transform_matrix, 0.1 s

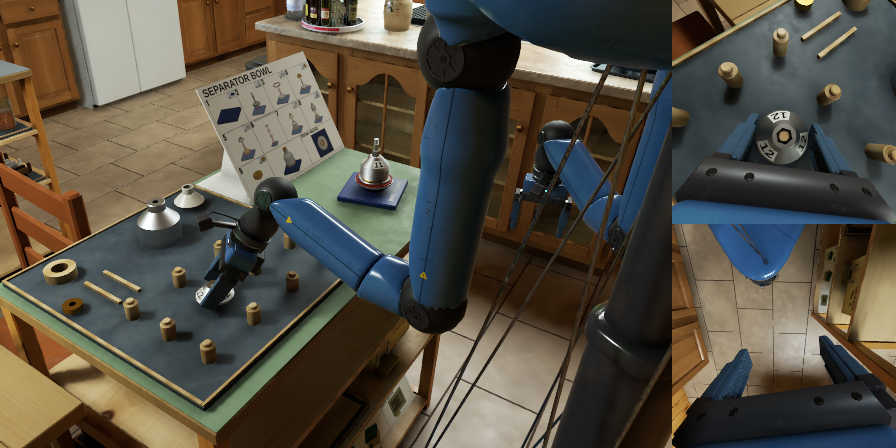R 360 -302 879, -2 1 -100, 75 66 -1, 94. L 409 463 920, 19 53 -83, 94 -35 0, 69. Base. Camera -429 647 1579, 75 -40 -53, -45 -89 2
right matrix: -0.663 0.749 -0.020 0.360 0.749 0.663 0.008 -0.302 0.019 -0.010 -1.000 0.879; gripper: 0.094
left matrix: 0.287 0.938 0.193 0.409 0.777 -0.345 0.527 0.463 0.561 -0.001 -0.828 0.920; gripper: 0.069
base: 0.000 0.000 0.000

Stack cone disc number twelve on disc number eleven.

left matrix: 0.300 0.932 0.202 0.414 0.771 -0.362 0.523 0.456 0.561 -0.002 -0.828 0.950; gripper: 0.060
